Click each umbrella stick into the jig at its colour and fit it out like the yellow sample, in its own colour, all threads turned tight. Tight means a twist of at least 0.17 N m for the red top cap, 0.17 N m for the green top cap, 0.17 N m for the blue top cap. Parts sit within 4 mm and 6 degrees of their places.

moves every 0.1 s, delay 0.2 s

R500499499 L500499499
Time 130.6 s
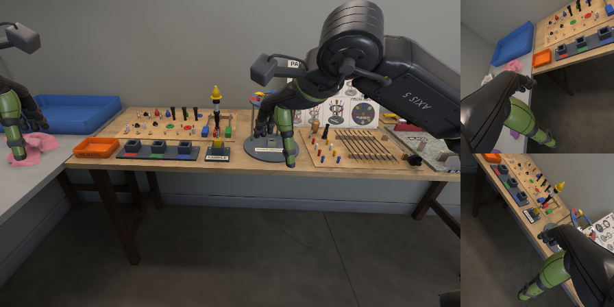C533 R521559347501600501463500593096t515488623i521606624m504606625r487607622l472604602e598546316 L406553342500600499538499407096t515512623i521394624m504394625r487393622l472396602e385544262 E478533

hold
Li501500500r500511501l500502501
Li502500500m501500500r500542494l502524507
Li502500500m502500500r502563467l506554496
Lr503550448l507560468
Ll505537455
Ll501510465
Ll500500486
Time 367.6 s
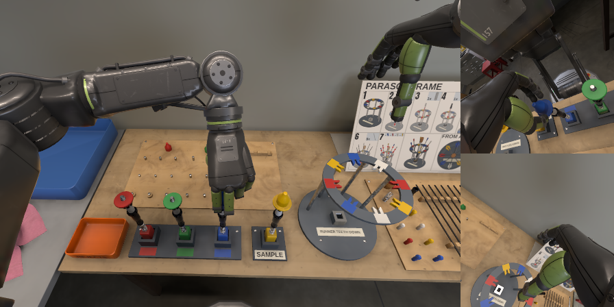C549 R563555333501600500499500600096t515488623i521606624m504606625r487607622l472604602e622541275 L495599308499600500480500598030t515476624i524430625m507431625r490460562l478460556e424553313 E500549

L498499499500441500500e454491478
L499499499500446499500r500500501e462484478
L500498499500450499500l501500501e471474479
L500499499500456499500
L499499499501461499500
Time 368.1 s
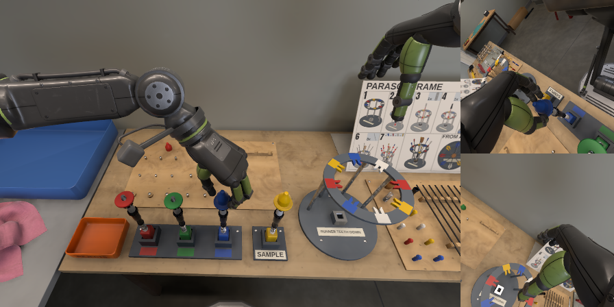C549 R563555333501600500499500600096t515488623i521606624m504606625r487607622l472604602e623541275 L495599308499600499406499534030t515476624i524430625m507431625r490460566l478460558e403548304 E500549

L499499499500464500500l500501501
L499499499500465500500e502474494
L499499498500466500500
L499499498500466500500
L500499499500465500500e515491508
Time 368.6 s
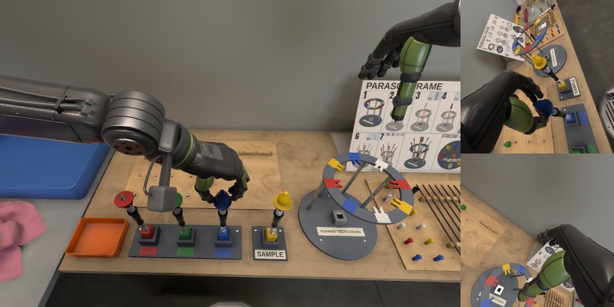C549 R563555333501600500499500600096t515488623i521606624m504606625r487607622l472604602e623541275 L495598308499600500406499466030t515476624i524430625m507431625r490460566l479461560e398534297 E500549

L500499499501461500500
L500498499501456500500
L500498499500451499500e547489520
L500499499500445500500
L499499499501449501500t500495500i500504500m500505500e561488515
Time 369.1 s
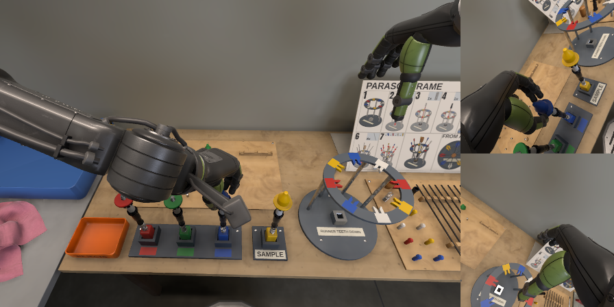C549 R563555333501600500499500600096t515488623i521606624m504606625r487607622l472604602e623541275 L495598308500600500452499412030t515476624i524430625m507431625r490460566l479461560e409529303 E500549

L499499498501465501500
L499499498500482500500t500495500i500504500m500505500
L498499498499492500500t500495500i500504500m500505500
L498499499500499500500t500500499i500504500m499500500
L499500499500507500500i500504500
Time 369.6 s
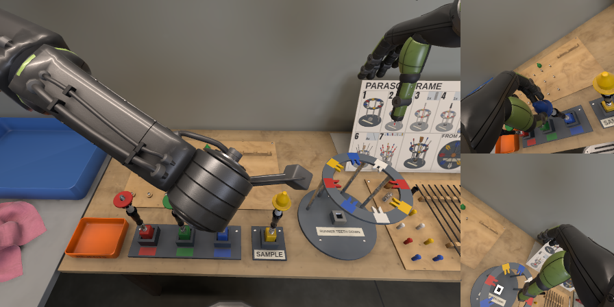C549 R563555333501600500499500600096t515488623i521606624m504606625r487607622l472604602e622541275 L494598308500600500515500401021t515471625i524435625m507435625r490460566l479461560e431525309 E500549

L499500499500518500500t500494499i499500500m500503499
L498500499499534500500t501488498i499502499m500506498r500500497l500499498
L498500499499547500500t501491499i499501500m500504499l501500497e445509486
L497500500500552500500t500492498i500503499m500505498r500500497l501500497
L497500500500550499500t499491498i500504499m500506498r500500497l501499497e449512478
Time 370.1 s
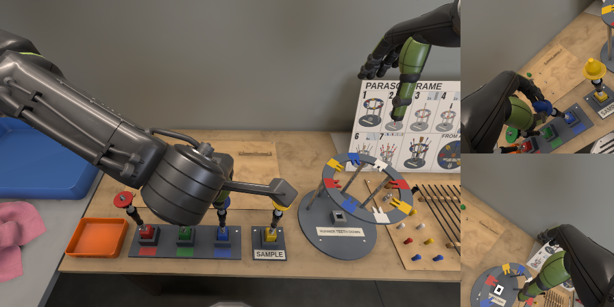C549 R563555333501600500499500600096t515488623i521606624m504606625r487607622l472604602e622541275 L494598308499600499479499402018t516469624i523436625m506436625r490460564l479461559e422527308 E500549

L498501500500545499500t498490497i500505498r500500497l501500497e464503479
L499501499500541500500t498488496m500507497r500500497l500500498
L500500499500538500500t498487496i499505498m500508497r500500497l500500498
L500500500499535499500t498486496l500500498
L500499501499533499500r500499498l500499498e492516501
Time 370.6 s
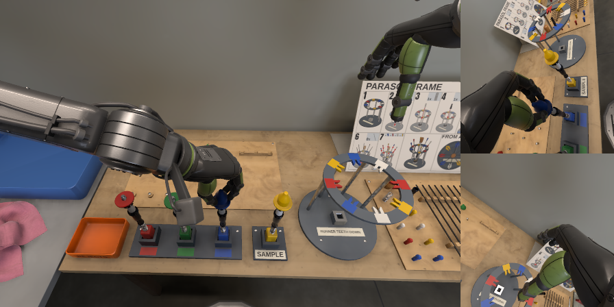C549 R563555333501600500499500600096t515488623i521606624m504606625r487607622l472604602e623541275 L494599308499600500413499451017t516469624i524437625m506436625r491460560l479461554e401529298 E500549

L500499500500534499500e495536508
L500499499500538499500r499499499l500499499e501553514
L500500499500541499500e509550516
L500500499500546499500r499499499l500499499
L500499499500551500500
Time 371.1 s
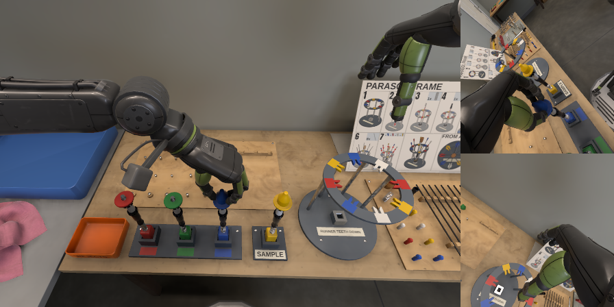C549 R563555333501600500499500600096t515488623i521606624m504606625r487607622l472604602e623541275 L495599308499600499401499514017t516469624i524437625m506436625r490459557l479459552e398543300 E500549

L501499498500552500500
L501499498500553500500t498487496r500498499e543507521
Re500500500 L500499498501553500500e546500518
L499499498501551500500t498489497i499504499m500507498r500499499e545494515
L499499498500533500500t500496499i500502500m500503499r500501500
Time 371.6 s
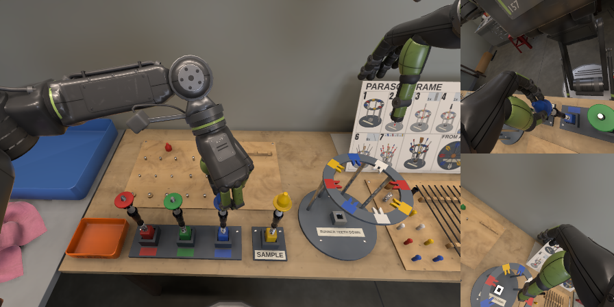C549 R563555333501600500499500600096t515488623i521606624m504606625r487607622l472604602e623541275 L495599308500600499453501588017t516469624i524437625m506436625r490457556l478459551e414555310 E500549

L499499499t500501500i500499500m500499500
L498500499501501501500t500503500i500497500m500497500
Lt500504500i500495500m500495500
hold
Lt500503500i500499500r500501502l500501501
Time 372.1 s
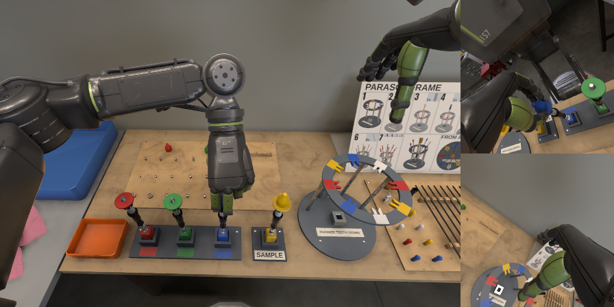C549 R563556333501600500499500600096t515488623i521606624m504606625r487607622l472604602e623541275 L495600308499600499489501599022t516471624i524434625m506433626r490458556l478459551e425555314 E500549

Li500499500r500503503l501503503
Lt499502500r500501506l501502505
L498499499
Lr500500503l500500502
L498499499r500500502l500500502
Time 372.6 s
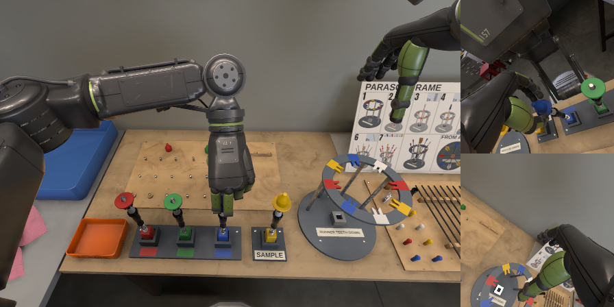C549 R563556333501600500499500600096t515488623i521606624m504606625r487607622l472604602e623541274 L495600308499600499489501599029t516475624i524431625m506430626r490460561l479461555e426554314 E500549

Lr500500502
Lr500500502
Lr500500502l501500502
L500499499500489500500r500500502
L501499499501466499500
L501499498501448499500l500500501e456498485
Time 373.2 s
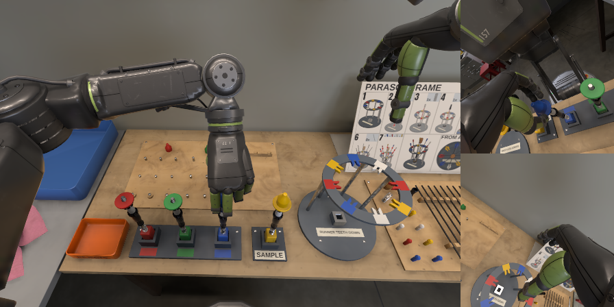C549 R563556333501600500499500600096t515488623i521606624m504606625r487607622l472604602e623541274 L494600308499600499488500599030t515476624i524431625m506430626r490460565l479461559e425554314 E500549

L499499498500441499500
L499499499500443499500e455490478
L499499499500446499500e463482478
L500498499500451499500e472474480
L500498499500456499500
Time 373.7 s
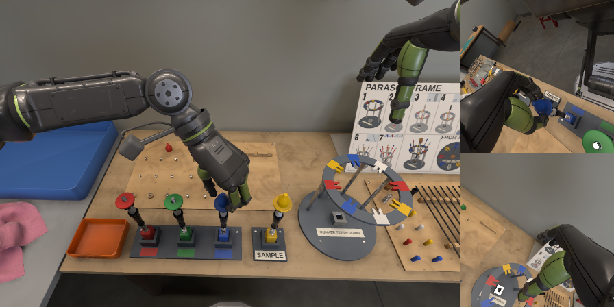C549 R563556333501600500499500600096t515488623i521606624m504606625r487607622l472604602e623542274 L495600308499600500412499548030t515476624i524431625m506430626r490460566l479461560e406553306 E500549

L499498499500461499500
L499499499500463499500
L499500498500464500500e503479497
L499499498500465500500
L500499499500465500500
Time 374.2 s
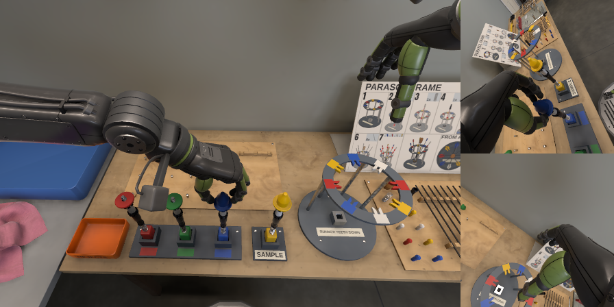C549 R563556333501600500499500600096t515488623i521606624m504606625r487607622l472604602e623541275 L495600308500600500403500474030t515476624i524431625m506430626r490460566l479461560e397540298 E500549

L500499500500462500500
L500499499500457499500e531492517
L499498499500453499500
L499498499500447500500
L500499498500444500500t500496500i500502500m500505499e565490522
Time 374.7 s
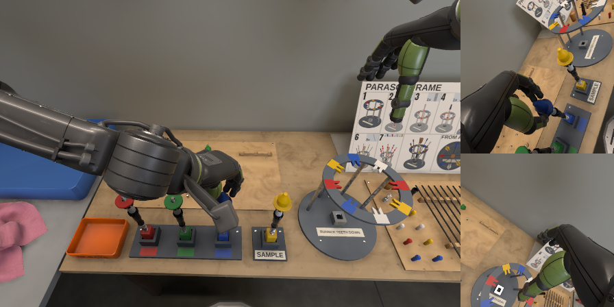C549 R563556333501600500499500600096t515488623i521606624m504606625r487607622l472604602e623541275 L495600308500600500444500417030t515476624i524431625m506430626r490460566l479461560e405535303 E500549

L500499498500457501500t500495500i500504500m500506499
L499499499500475501500t500495500m500506500
L498500499500488500500t500495500i500504500m500505500
L498499499500495500500t500501500i500504500m500502500
L498499499500503501500t500501500m500500499
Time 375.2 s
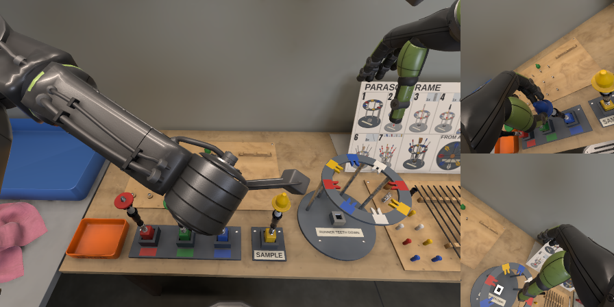C549 R563556333501600500499500600096t515488623i521606624m504606625r487607622l472604602e622541275 L494600308500600500513500401021t515472625i524435625m506436626r490460566l479461560e429532311 E500549

L499500499500511501500t500495499i499500500m500503499
L499500499500526500500t501487497i499502499m500505498r500500498l500499498
L498500500500541500500t501488497r500500497l501500497e450505487
L497500500500550500500t500490497i500504499m500505498r500500497l501500497
L497500500500553500500t499490497m500506498r500500497l501499497e441511476
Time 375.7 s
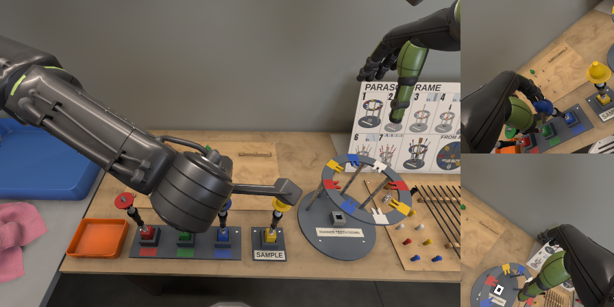C549 R563556333501600500499500600096t515488623i521606624m504606625r487607622l472604602e622541275 L494600308500600500488500401018t516470624i523436625m506437625r490460565l479461559e425532310 E500549

L498500500500548499500t499488497i499506499r500500497l501500497e454504476
L498500500500543499500t499487496i499506498m499507497r500500497l500500498
L499501500500540500500t499486496r500500497l500500498
L500500500499537500500l500500498
L500499500499534499500m500507498r500499497l500499498
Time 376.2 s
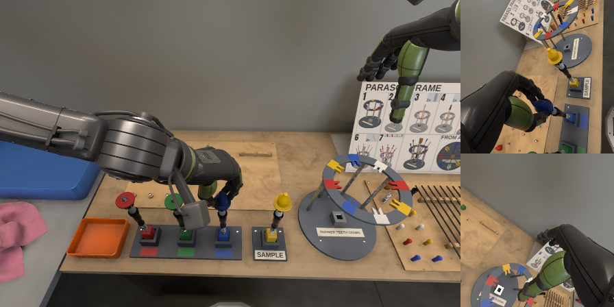C549 R563556333501600500499500600096t515488623i521606624m504606625r487607622l472604602e623541275 L494600308500600500416500445017t516469624i524436625m506438625r490460560l479461554e400535299 E500549

L500499500500534499500t498487496
L500499500500536499500e501534509
L500500499500539500500t498489497i499505499m500506498r499499499l500499499e507545514
L500500499500543500500t499487496m500507497
L500499498501548500500i499506498r500499499l500499499
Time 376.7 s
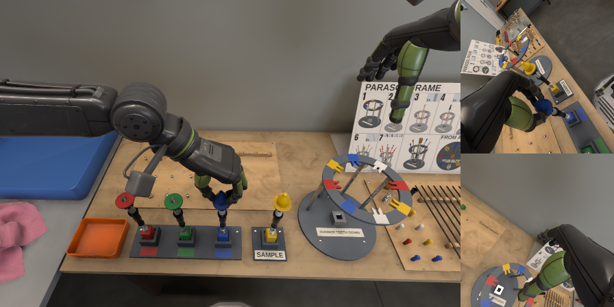C549 R563556333501600500499500600096t515488623i521606624m504606625r487607622l472604602e623542275 L494600309500600499400500508017t516469624i524436625m506438625r490459557l479460552e397542299 E500549

L500499498500551500500r500498499
L500499498500552500500
L500499498500553500500e544506521
L500499498501553500500e547496517
L499499499501542500500t499492498i500503499m500504498e538492512
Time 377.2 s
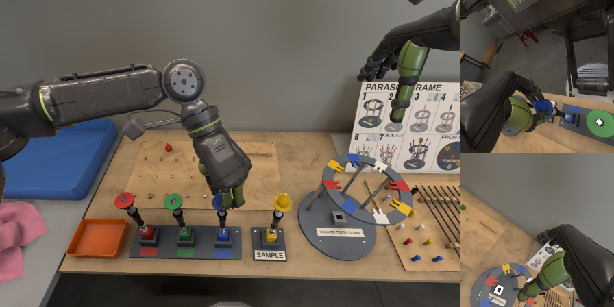C549 R563556333501600500499500600096t515488623i521606624m504606625r487607622l472604602e623541274 L494600308500600499445501583017t516470624i524436625m506438625r490457556l478458551e411555308 E500549

L499499499501521500500t500499500i500501500m500501500
Lt500502500i500498500m500498500
Lt500504500i500496500m500496500
Lt500504500i500496500m500496500
Li500499500
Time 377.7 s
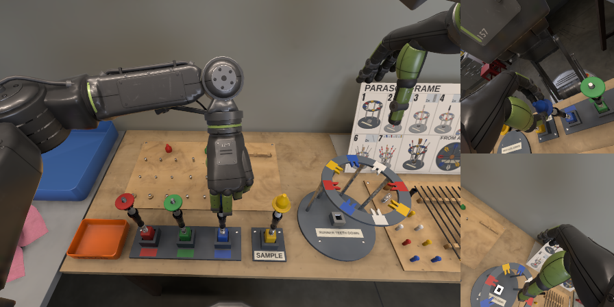C549 R563557333501600500499500600096t515488623i521606624m504606625r487607622l472604602e623542274 L494601308500600500489500599021t516472624i524435625m506436625r490457556l478458551e425554313 E500549

Lt500502500i500499500m500497500r500500503l500501501
L500499499500489501500r500502506l501502505
L500499499500466501500t499501500r500504505l500501504e474497492
L499499499500448500500r500502505l500501503
L498499499500441500500r500499503l501502503e452493480
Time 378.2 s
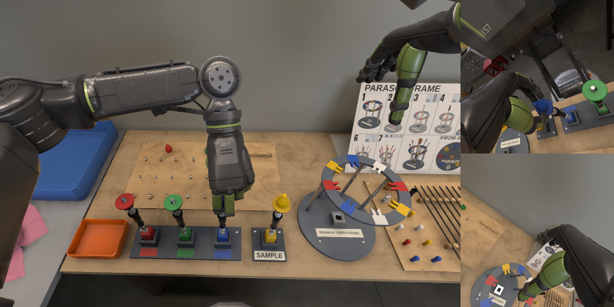C549 R563557333501600500499500600096t515488623i521606624m504606625r487607622l472604602e622542274 L495601308499600500477500597029t516475624i524432625m506431625r490458560l478460554e424554313 E500549

L498498499501442499500i500499500r500499503
L499499499501447499500r500500502l501501502e464481478
L500499499500451499500l500500501e474473480
L500498499500457499500r500501501l500499501
L499498498500462499500
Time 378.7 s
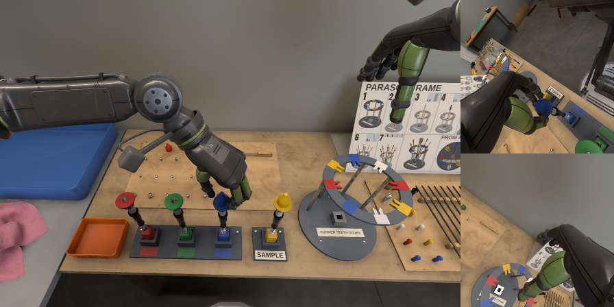C549 R563556333501600500499500600096t515488623i521606624m504606625r487607622l472604602e623541275 L495600308499600500405499531030t515476624i524431625m506431625r490459565l479462558e402548303 E500549

L499499498500465499500l500499501
L499500499500465500500e503478496
L499500499500465501500l500500501
L499499499500466500500
L500498499501465499500e515495509
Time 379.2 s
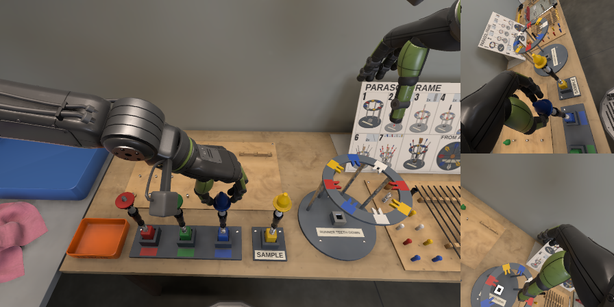C549 R563556333501600500499500600096t515488623i521606624m504606625r487607622l472604602e623542275 L494600308499600499407499463030t515476624i524431625m506431625r490460566l479461559e398535297 E500549

L500498499501459500500
L500498499500453500500
L500499499500448500500e553489522
L499499499501444500500t500499500m500501500
L499499498501453500500t500495500i500504500m500505500e555490513
